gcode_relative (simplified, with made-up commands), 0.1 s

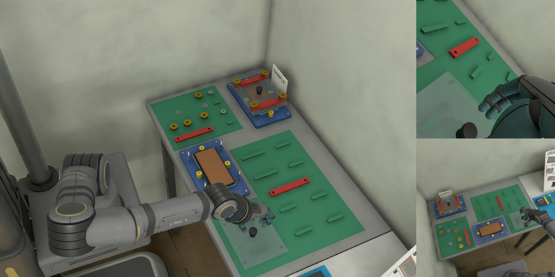R 423 -195 860, 0 0 -100, 100 7 0, 38, tips 13 14 105, 18 65 105, 4 65 105. Base. Camera 89 -765 1923, 23 62 -75, 94 -35 0

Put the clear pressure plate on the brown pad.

G91 G1 X0.3 Y0.3 Z-5.9 A0.0 B0.0 C0.0 S38.4
